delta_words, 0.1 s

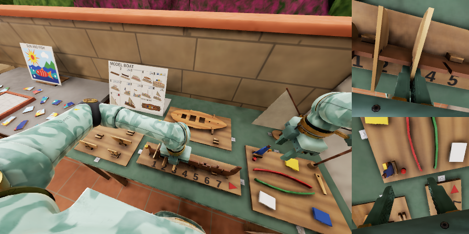R 397 402 207, 0 100 0, -28 0 -96, 55. L 0 517 209, 0 100 0, 96 0 -28, 4. Base. Head 17 47. Camera 571, 0 73 68, 100 0 0

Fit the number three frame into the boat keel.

L down 6 close 4 B500500500
